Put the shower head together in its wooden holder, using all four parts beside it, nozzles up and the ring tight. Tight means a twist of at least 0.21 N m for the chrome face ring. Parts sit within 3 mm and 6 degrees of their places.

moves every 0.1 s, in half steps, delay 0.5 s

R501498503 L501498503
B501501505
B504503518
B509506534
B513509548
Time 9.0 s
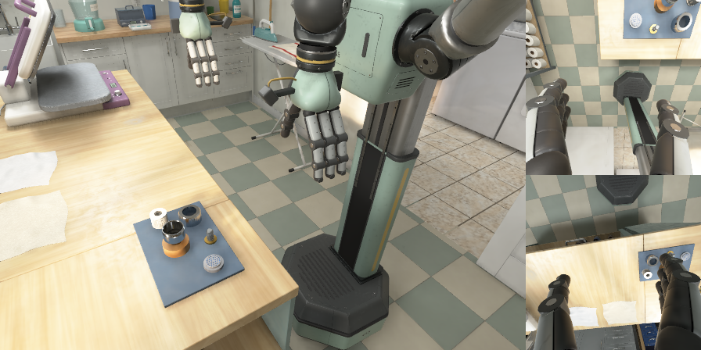C536 R457570463500600499545500411126t500425645i523574647m500574647r477574647e485486534 L520575372500600500455500589126t500576645i523426647m500426647r477426647e595488369

B515512559
B516513565
B516513566
B515511561
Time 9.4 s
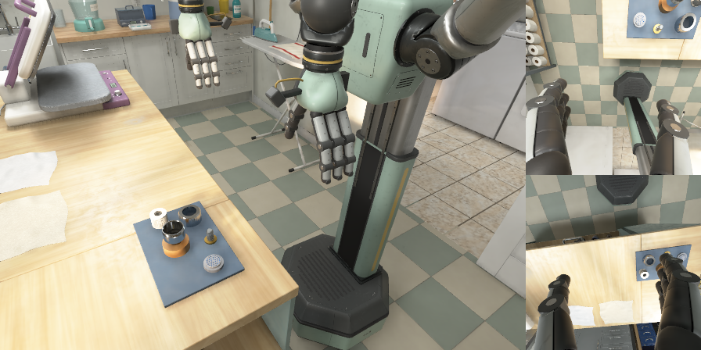C536 R458570458500600499549499413126t500425645i523574647m500574647r477574647e483486530 L523575369500600499452500588126t500576645i523426647m500426647r477426647e597488368

B513510553
B509507540
B505504523
hold
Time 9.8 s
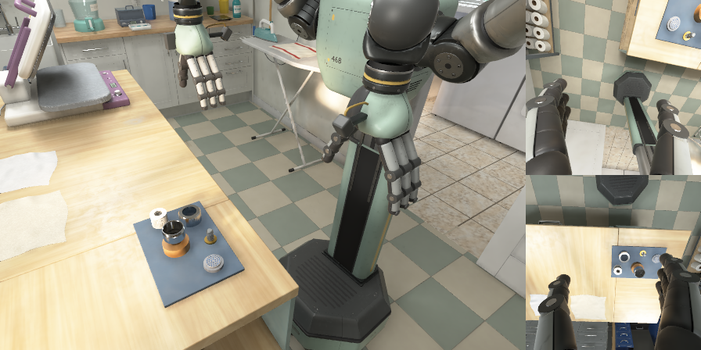C536 R463570425500600500564500423126t500425645i523574647m500574647r477574647e476486504 L544575350500600500437500577126t500576645i523426647m500426647r477426647e615488364

hold
hold
R501500503
hold
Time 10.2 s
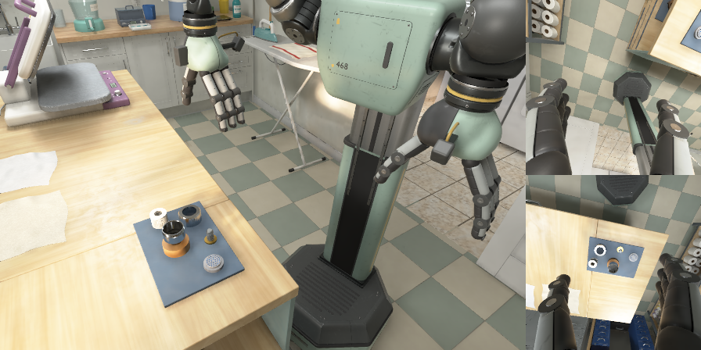C536 R473570401500600500574500433126t500425645i523574647m500574647r477574647e473486479 L564575339499600500426500567126t500576645i523426647m500426647r477426647e634488363

hold
hold
hold
hold
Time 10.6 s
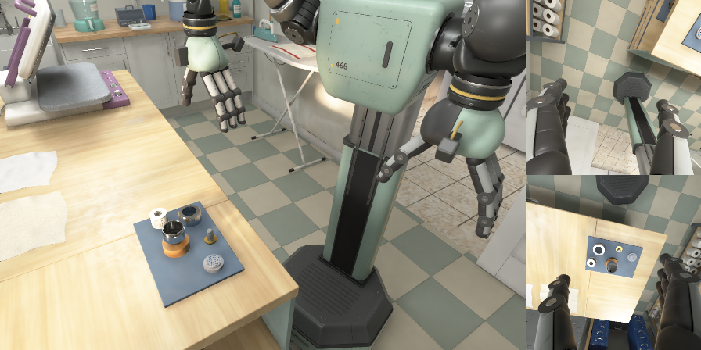C536 R472570402500600499575499433126t500425645i523574647m500574647r477574647e473486477 L563575340500600500426500567126t500576645i523426647m500426647r477426647e635488363

Ri500501500r500501500
Ri500508497r500508497
Ri500514493r500514493
Ri500519489r500519489
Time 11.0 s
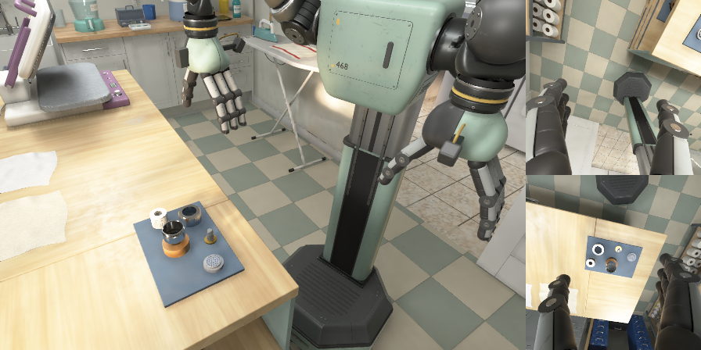C536 R473570401500600500575500433126t500425645i523574647m500574647r477574647e473486477 L564575339500600500426500567126t500576645i523426647m500426647r477426647e635488363

Ri500515491r500515491
Ri500513491r500513491
Ri500510492r500510492
Ri500507494r500507494
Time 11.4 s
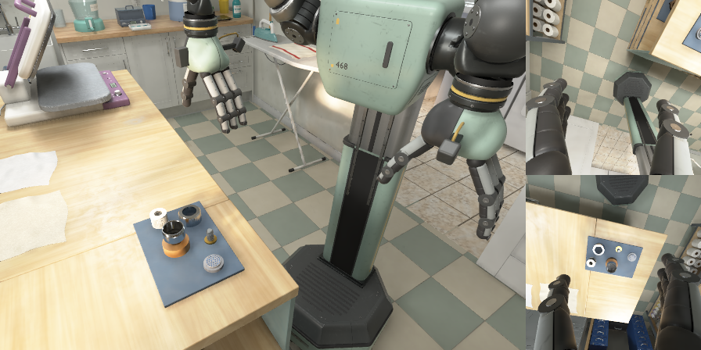C536 R473570401500600499575500433126t500425645i523578645m500574647r477578645e473486477 L564575339500600500426500567126t500576645i523426647m500426647r477426647e635488363

hold
R501500503t500503500m500498500
R499506502t500506500m500494500
R500512500t500509500m500491500
